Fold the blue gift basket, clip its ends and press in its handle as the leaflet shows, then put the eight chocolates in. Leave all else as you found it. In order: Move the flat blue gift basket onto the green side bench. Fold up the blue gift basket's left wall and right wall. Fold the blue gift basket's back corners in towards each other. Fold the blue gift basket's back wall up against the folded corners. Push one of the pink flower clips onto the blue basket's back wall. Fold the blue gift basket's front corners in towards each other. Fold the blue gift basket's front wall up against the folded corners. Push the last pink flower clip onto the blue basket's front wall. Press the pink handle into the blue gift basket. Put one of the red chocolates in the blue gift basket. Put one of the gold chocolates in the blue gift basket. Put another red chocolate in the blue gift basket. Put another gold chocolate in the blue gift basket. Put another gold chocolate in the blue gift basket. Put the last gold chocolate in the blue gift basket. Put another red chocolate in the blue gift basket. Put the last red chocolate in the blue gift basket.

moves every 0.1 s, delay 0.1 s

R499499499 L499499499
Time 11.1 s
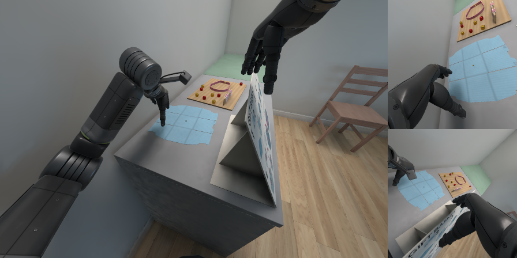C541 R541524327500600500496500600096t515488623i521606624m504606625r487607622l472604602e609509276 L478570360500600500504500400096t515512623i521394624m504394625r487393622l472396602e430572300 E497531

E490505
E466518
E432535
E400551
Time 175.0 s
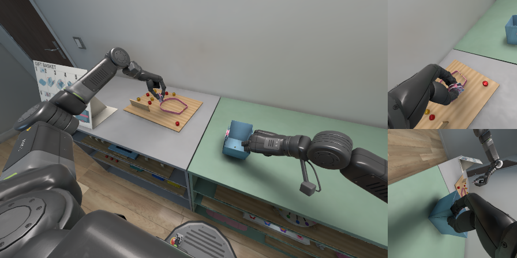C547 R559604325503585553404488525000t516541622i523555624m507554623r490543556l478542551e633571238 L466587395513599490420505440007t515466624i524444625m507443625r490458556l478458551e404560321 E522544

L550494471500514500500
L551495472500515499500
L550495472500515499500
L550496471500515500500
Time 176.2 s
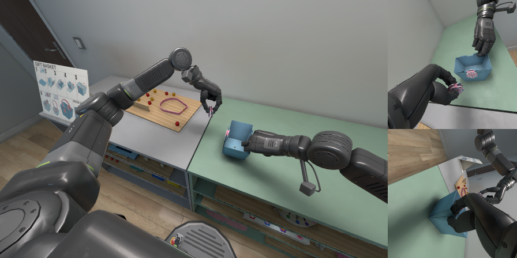C547 R559604325503585553404488525000t516541622i523555624m507554623r490543556l478542551e633571238 L526584360505599485400505496007t515466624i524444625m507443625r490458556l478458551e434562335 E522544

L550502471501515499500
L550503471501514500500e546498504
L550505471501514500500e548497502
L547509473501514500500e547501498
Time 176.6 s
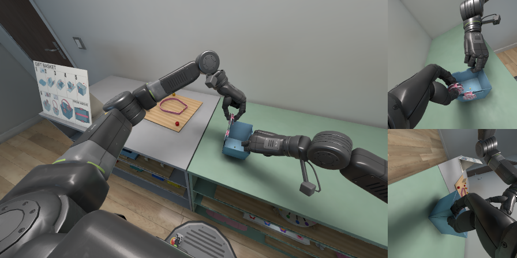C547 R559604325503585553404488525000t516541622i523555624m507554623r490543556l478542551e633571238 L543585350503599485401505515007t515466624i524444625m507443625r490458556l478458551e452563337 E522544

L545516474500515499500e548506495
L533515480500511499500
L517509489
hold
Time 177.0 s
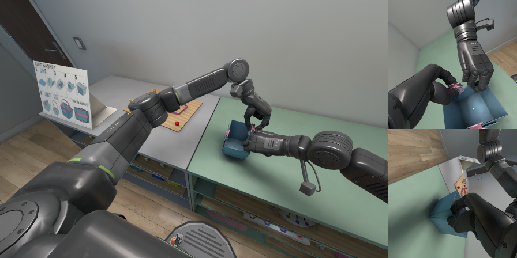C547 R559604325503585553404488525000t516541622i523555624m507554623r490543556l478542551e632571238 L563591338500599485407505536007t515466624i524444625m507443625r490458556l478458551e470564336 E522544

hold
hold
hold
hold
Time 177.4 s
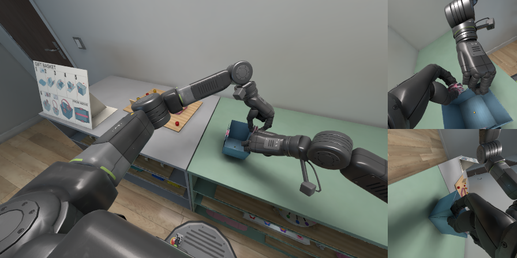C547 R559604325503585553404488524000t516541622i523555624m507554623r490543556l478542551e632571238 L564591337500599485407505536007t515466624i524444625m507443625r490458556l478458551e471564335 E522544

L498500500
L497500500500501500500
hold
hold
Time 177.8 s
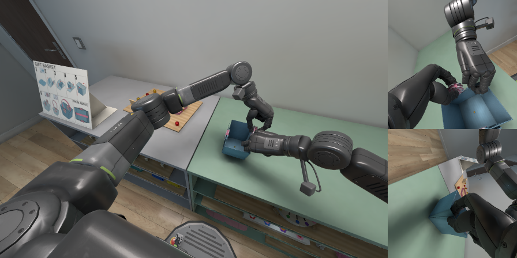C547 R559604325503585553404488524000t516541622i523555624m507554623r490543556l478542551e632571238 L564591337500599485407505537007t515466624i524444625m507443625r490458556l478458551e471564335 E522544

hold
L499502497501499499500
L498505494
L497507494501499499500
L497507496
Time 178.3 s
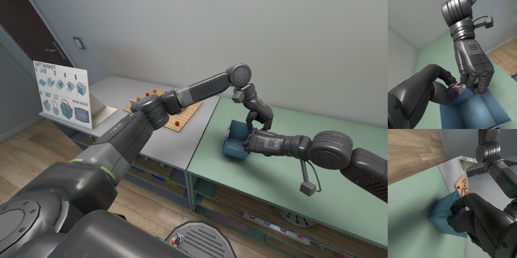C547 R559604325503585553404488524000t516541622i523555624m507554623r490543556l478542551e632571238 L564593336501599486407506536007t515466624i524444625m507443625r490458556l478458551e470565335 E522544

L498509498
L499510500
L499511500
L499512500
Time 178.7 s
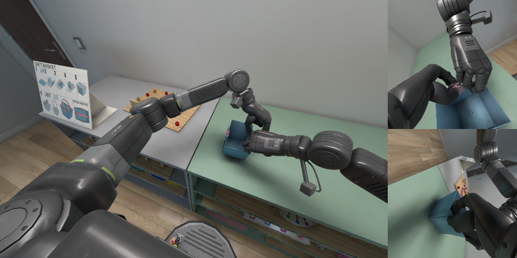C547 R559604325503585553404488525000t516541622i523555624m507554623r490543556l478542551e632571238 L563597336501599487407506536007t515466624i524444625m507443625r490458556l478458551e468568335 E522544

L499512500
L498511500
L499507500
hold
